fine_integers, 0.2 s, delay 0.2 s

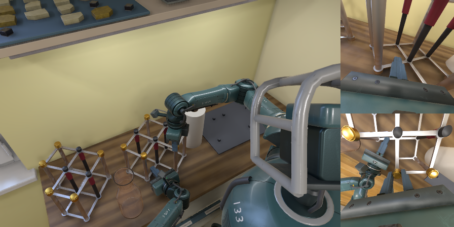R 414 -197 185, 0 0 -100, 31 -95 0, 23. L 494 -144 26, 88 -39 -29, -40 -92 0, 0. Base. Camera 123 308 906, 38 -62 -69, -85 -52 -1
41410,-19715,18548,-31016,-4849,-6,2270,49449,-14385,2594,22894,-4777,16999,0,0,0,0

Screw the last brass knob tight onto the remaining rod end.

41406,-19702,18558,-29967,9370,-25,1285,49358,-14163,1715,23169,-4818,16731,0,-2,0,0
